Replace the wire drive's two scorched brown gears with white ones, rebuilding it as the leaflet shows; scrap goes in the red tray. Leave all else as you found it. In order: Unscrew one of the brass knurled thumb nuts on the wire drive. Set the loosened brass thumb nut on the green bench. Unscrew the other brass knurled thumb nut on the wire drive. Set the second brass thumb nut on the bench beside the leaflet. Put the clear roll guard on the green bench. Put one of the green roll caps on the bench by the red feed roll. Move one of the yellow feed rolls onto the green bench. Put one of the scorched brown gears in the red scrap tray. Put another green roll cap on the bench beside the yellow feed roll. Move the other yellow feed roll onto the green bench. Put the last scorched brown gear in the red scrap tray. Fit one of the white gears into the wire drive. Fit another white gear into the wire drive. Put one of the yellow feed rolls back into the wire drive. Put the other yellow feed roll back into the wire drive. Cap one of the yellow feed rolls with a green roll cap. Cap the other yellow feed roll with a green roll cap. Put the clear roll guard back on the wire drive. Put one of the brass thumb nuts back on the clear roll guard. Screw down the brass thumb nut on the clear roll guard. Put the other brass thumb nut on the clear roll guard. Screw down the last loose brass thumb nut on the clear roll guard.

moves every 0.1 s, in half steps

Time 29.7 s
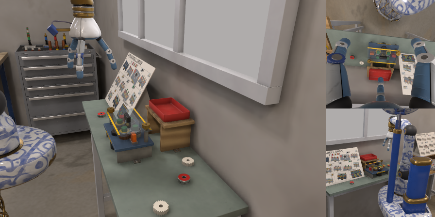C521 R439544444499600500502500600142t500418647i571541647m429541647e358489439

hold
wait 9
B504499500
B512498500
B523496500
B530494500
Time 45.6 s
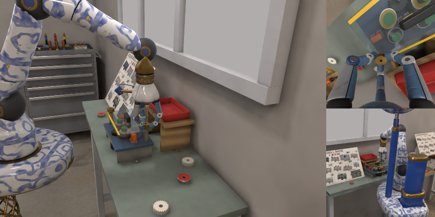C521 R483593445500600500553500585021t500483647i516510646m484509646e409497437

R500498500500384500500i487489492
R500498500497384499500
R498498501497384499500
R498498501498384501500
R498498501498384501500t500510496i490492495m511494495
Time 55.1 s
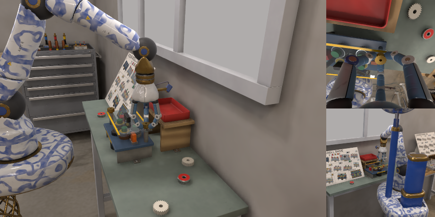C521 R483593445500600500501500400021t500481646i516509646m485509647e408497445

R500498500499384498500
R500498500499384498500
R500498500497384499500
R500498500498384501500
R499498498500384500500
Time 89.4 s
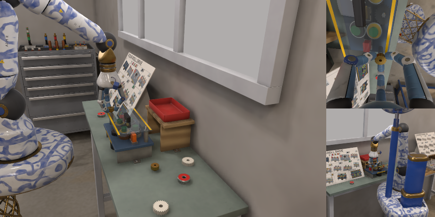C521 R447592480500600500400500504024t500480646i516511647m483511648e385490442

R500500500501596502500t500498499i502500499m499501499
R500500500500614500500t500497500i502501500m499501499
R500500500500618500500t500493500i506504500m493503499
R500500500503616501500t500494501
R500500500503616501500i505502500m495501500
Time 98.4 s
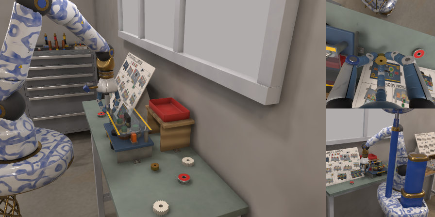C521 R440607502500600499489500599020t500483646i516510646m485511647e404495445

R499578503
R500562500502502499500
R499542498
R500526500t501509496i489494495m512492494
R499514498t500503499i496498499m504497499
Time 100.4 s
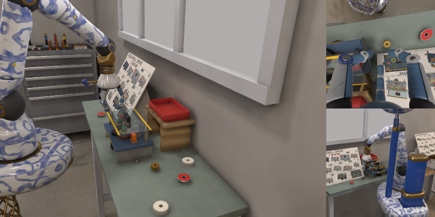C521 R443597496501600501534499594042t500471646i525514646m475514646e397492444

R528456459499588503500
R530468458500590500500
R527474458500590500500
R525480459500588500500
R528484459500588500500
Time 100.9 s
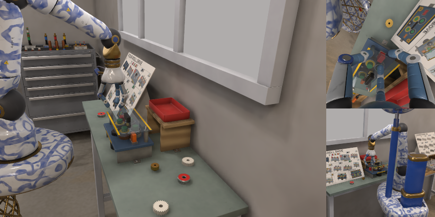C521 R451589485500600500594500535042t500471646i525514646m475514646e390491442

R528486459500586500500
R528486459500588500500
R527486458500588500500
R527486458500588500500
R528486459502588499500
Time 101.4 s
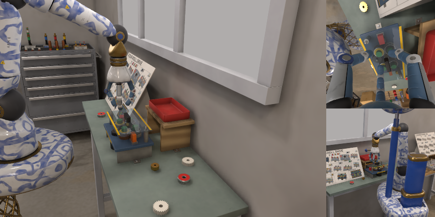C521 R458585474500600500592500460042t500471646i525514646m475514646e390490441

R528488459500588500500
R525492462500584500500
R523498465500576500500
R516510474500552500500
R510520486499530498500
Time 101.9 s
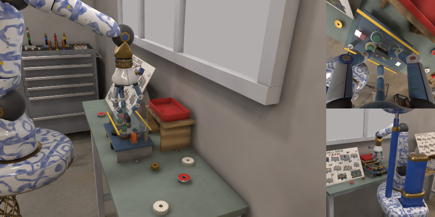C521 R464585464500600500540500408042t500471646i525514646m475514646e392491439

R504514495499514498500
hold
hold
R499514503500498500500
R499528503
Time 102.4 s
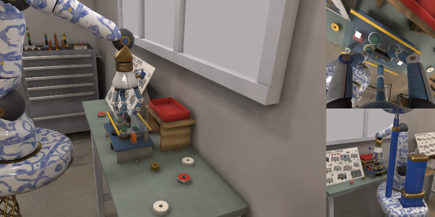C521 R464589464500600500537500407042t500471646i525514646m475514646e394491440

R499528503
R499524503t500502500i498499500m502499500
R500516500t500504500i496498500m504498500
R502506499i496498500
Rt500504500i496498500m504498500
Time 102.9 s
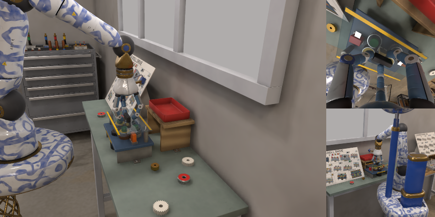C521 R464593464500600500537500407035t500474646i522512646m478513646e396492440

Rt500499500i496498500m504498500
Ri496498500
Ri496498500m504498500
Ri496498500m504498500
Ri496498500m504498500
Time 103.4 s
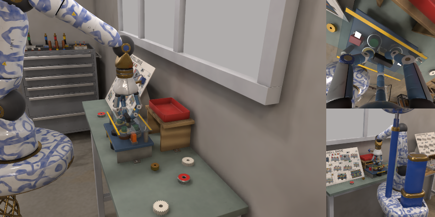C521 R464593464500600500537500407028t500473646i517510647m483510646e396492440

Ri496498500m504498500
Ri496498500m504498500
Ri496498500m504498500
Ri499500500m500499500
Rt500504499i494497497m505497497
Rt500510497i487493493m512493493
Rt500515494i481489487m519489488
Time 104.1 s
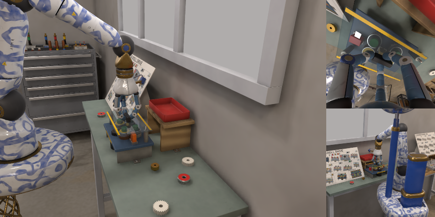C521 R464593464500600500537500407019t500476646i512507646m487507646e396492440

Rt500514494i481489487m519489488
Rm519490488
Ri482491488
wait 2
R500486500
R498472501
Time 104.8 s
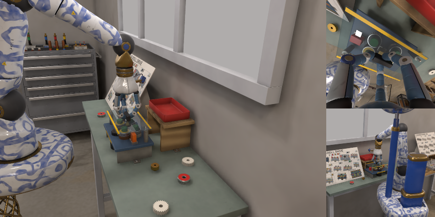C521 R464591464500600500537500407018t500476645i512506646m487506646e396492440

R497464502
R492462510
R477472537
R458486570
R443498591
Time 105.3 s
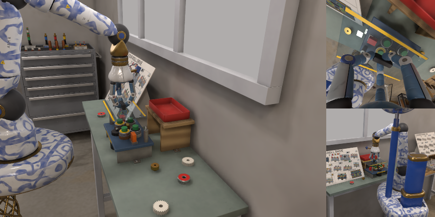C521 R458585476501600500537499407018t500476645i512506646m487506646e390490441

R437504603501498502500
R436508606
R435508607
R436508606i482492489m519492488
R435508607
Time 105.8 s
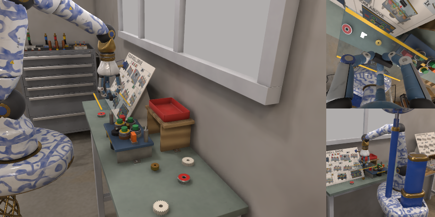C521 R440587505500600499538499407018t500477645i512506646m487507646e391491447

R435508607
R435508607503500501500e534518540
R436508606
R438508605
R438514605
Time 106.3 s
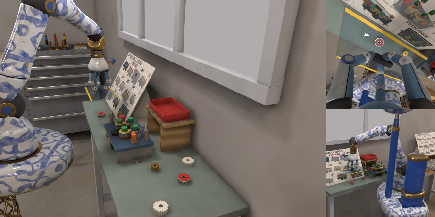C521 R423590535500600499538499407018t500477645i512506646m487507646e400497460

R440520601
R442526597
R445534593503500501500
R449546585
R457558575
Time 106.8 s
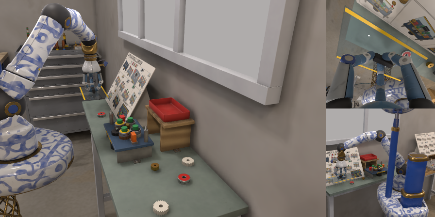C521 R408600561500600499538499407018t500477645i512506646m487507645e403509482

R469572557
R480578538
R491564518
R501544504e511518512
R503532498
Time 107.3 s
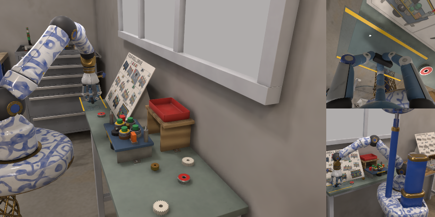C521 R404617568500600500538500407018t500477645i512506646m487507645e404519494

R502524499t500510496i485494492m515494492
R500512500t500503499i495498498m505498498
R502504499t500499500i501500500m499500500
R502500499i501500500m499500500
Rt500498500i501501500m499501500
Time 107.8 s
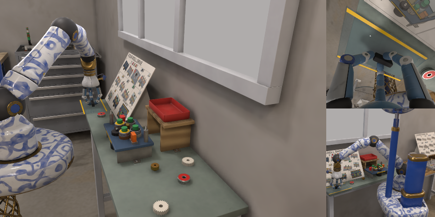C521 R404620568500600500538500407022t500475646i514507646m485508646e404520495

Rt500498500i501501499m499501499
Rt500494500i506504499m494504499
Ri511507500m491506500
Rt500497501m491506501
Rt500500501
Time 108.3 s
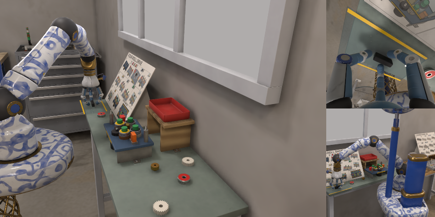C521 R404620568500600500538500407040t500469646i524513646m477513646e404520495

Rt500502501
R500498500
R500484500t500501500
R501470497t500503500i498499500m502499500
R507462488500498500500t500505500i496498500m504498500
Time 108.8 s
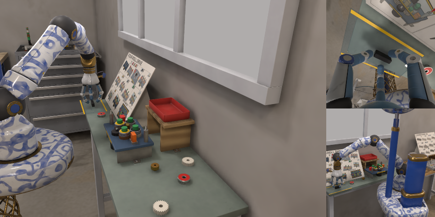C521 R404615568500600500538500408039t500473647i524514646m476514646e404519494

R515462473500492500500t500505500
R531466445500484500500t500502500i498499500m502499500
R544470419500476500500t500507498i492495497m508495497
R551472405497472499500t500502499i498499499m502499499e519452422
R555470403497470499500t500507498i492495497m508495497e516456417
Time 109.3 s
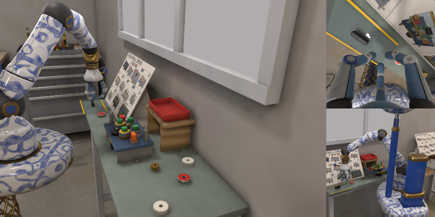C521 R414606548500600501556500417025t500479645i518510645m482510645e407507478

R556470401497468499500t500497501i502502502m497502502
R554470401498470501500i503502502m497502502
R555470400498470501500
R557472399497468499500
R556472401497470499500
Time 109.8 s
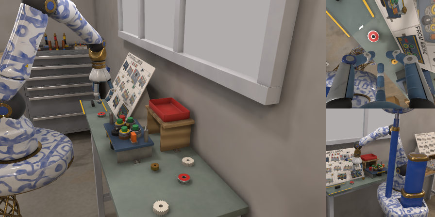C521 R429598521500600502578501437030t500477646i520512647m480512647e403496455

R555470403496470501500
R555470400496470501500
R555470400497470499500
R554470401497470499500
R555472403497470499500
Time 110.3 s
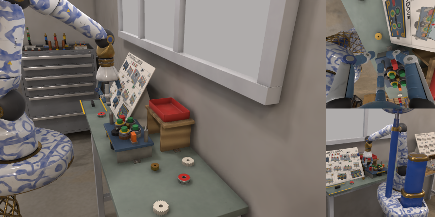C521 R444590493500600501592500462030t500477646i520512647m480512647e391491443

R555476403498470501500
R553484404498470501500
R548506414497474499500
R541528429497478499500
R526538456497486499500
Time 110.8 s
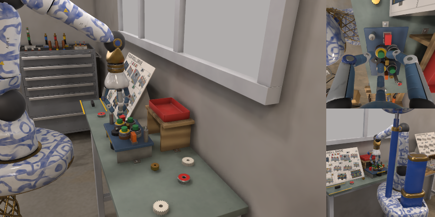C521 R456591470500600501599501485030t500477646i520512647m480512647e390490438

R510534483e525506488
R502520499
R500506500
hold
hold
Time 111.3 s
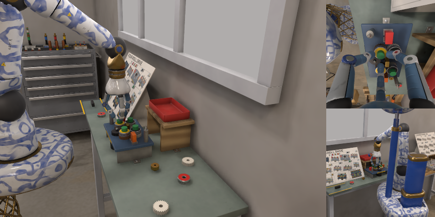C521 R457595469500600500599500486030t500477646i520512647m480512647e394491437

R500508500
R498518501
R500520500
R500518500t500502500i498498500m502498500
Rt500505500i496497500m504497500
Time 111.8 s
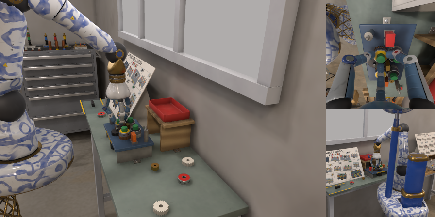C521 R456599470500600500599500486028t500478646i520511647m481511647e396492436

R500502500i496497500m504497500
Rt500505500i495498500m505497500
Rt500505500i495498500m505497500
Rt500505500i495498500m501500500
Rt500505498i493496496m508496496
Rt500515491i479488486m522488486
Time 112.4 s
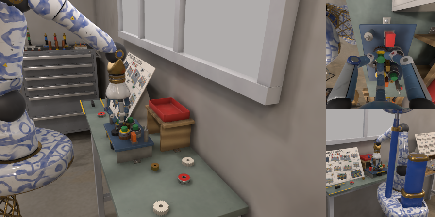C521 R456599470500600500599500486017t500484647i514508647m485509647e396492436

Rt500524484i470482475m532482475
Rt500519489i475486483m526485482
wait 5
R502496499
hold
hold
R500490500t500522486i471484478m531484477
R500482500t500525484i468482474m533483473
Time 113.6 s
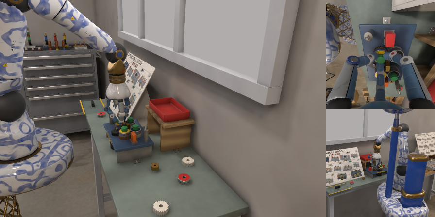C521 R457599470500600500599500486015t500485646i514508646m485508646e396492436

R500480500t500524485i469483476m532483475
R500482500t500517491i475487483m526487483
R498476501
R494468509500506500500
R475464534500522500500
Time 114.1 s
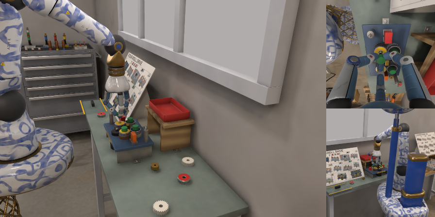C521 R456592470500600500599500484015t500486645i514508646m486508646e391491438

R458466562500538500500
R443484584501552502500t500518489i473486481m528486481
R437506596501562502500t500521488i470484478m531485478
R435522600503564501500t500523485i468483474m533483474
R437532596503562501500t500524484i466482472m534482472
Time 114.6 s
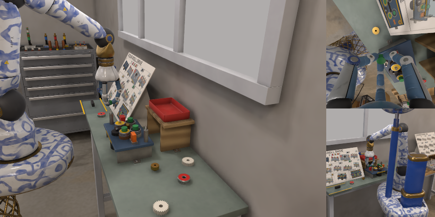C521 R441590494500600500579499438014t500486645i514507646m486508646e389490443

R442546585503556501500
R451562577503548501500t500524485
R463580559503536501500
R475588538503524501500
R486584519503514501500
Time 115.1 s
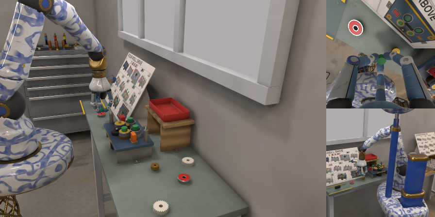C521 R429609512500600499548499412014t500487644i514508646m486508646e404496453

R496570508503506501500
R498548501502502499500t500523486m535483473
R500528500t500518490i473485480m528487481
R502514499t500506497i490495495m510495495
R502506499t500499500i500501500m499500500
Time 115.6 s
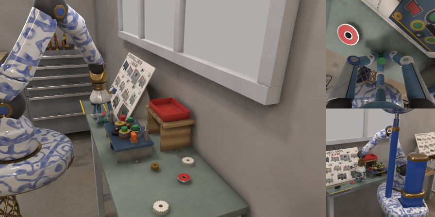C521 R429621513500600500545500411015t500486645i514508646m486508646e410500458

Ri500501500m499500500
Rt500499500i501501500m499500500
Rt500498499i501501499m499500499
Rt500497499i502501499m498501499
Rt500497499
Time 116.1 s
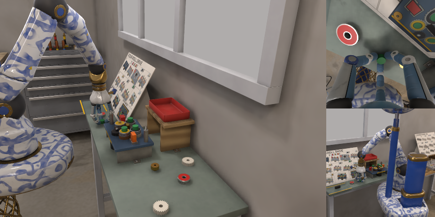C521 R429621513500600500546500411021t500483644i517510646m483509646e410500458

Rt500499500i502501500
Rt500498502i502501501m499501501
R500498500t500497502m499501501
R500484500t500497502m499501501
R502464496500502500500t500495501i503502500m497502500e488488479
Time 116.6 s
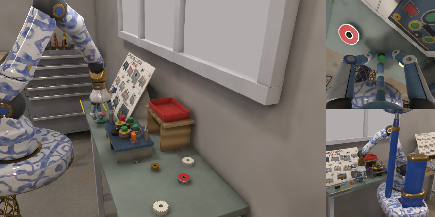C521 R429618513500600500546500411028t500479646i519511647m481511647e409500458

R509442484500510500500t500492501i507504500m494504500
R519428468500520500500t500493500
R535426445498534501500i504502500
R551428425499548503500
R559436412501556502500
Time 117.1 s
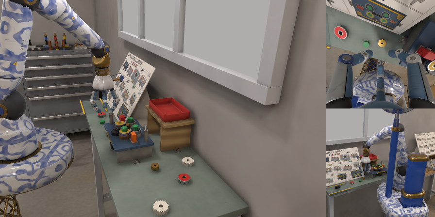C521 R438599499500600501516501401042t500471646i525515647m475514647e396492446

R560446406500558500500
R561452405498560501500
R563460407498560501500
R559484412498556501500
R553508421497550499500
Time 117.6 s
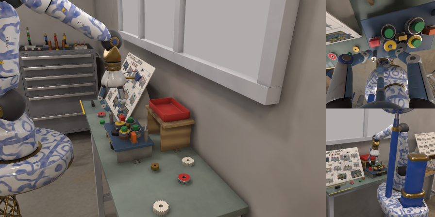C521 R454590474500600501462501407042t500471646i525515647m475514647e388490441

R532528452497530499500
R514536481497512499500
R504524495
hold
hold
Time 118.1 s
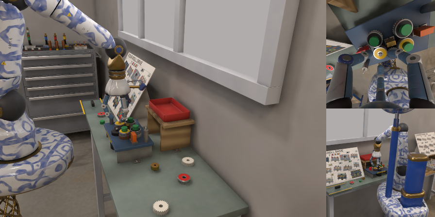C521 R457596469500600500453500412042t500471646i525515647m475514647e393491440

hold
hold
hold
R500508500503500501500
R500518500
R500522500
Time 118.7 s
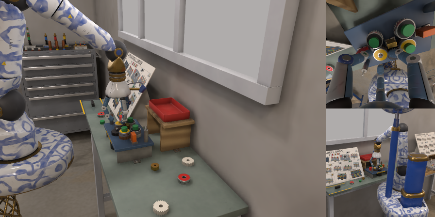C521 R457598469500600501453501412042t500471646i525515647m475514647e394491440

R498520501
R498518501
R500516500t500502500i498499500m503499500
R502510499t500504500i496498500m504498500
Rt500504500m504497500
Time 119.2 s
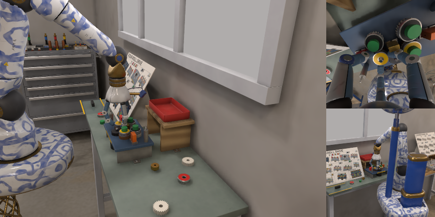C521 R457602469500600501453501412038t500473646i524514647m477514647e397492440

Rt500504500i496497500m504497500
Rt500499500i499500500m502499500
Rt500504499i494497498m505497498
Rt500508497i489494495m510494495
Rt500512495i485492493m514492493
R500500500
Ri487492494
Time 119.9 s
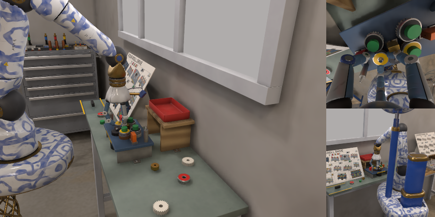C521 R457603469500600501453501412033t500475646i521512646m479512646e397492440

hold
R500492500
R500480500
R499470498t500508497i489494495m511493495
R500466500t500506498i491495496m509494496
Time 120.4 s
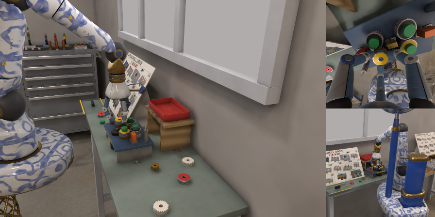C521 R457598469500600501453501412033t500475646i522512646m479512646e394491440

R500466493t500508497i489495495m510494495
R505466479t500509497i488494495m512493495
R515472454t500510496i487493494m514492494
R525488423
R532500401
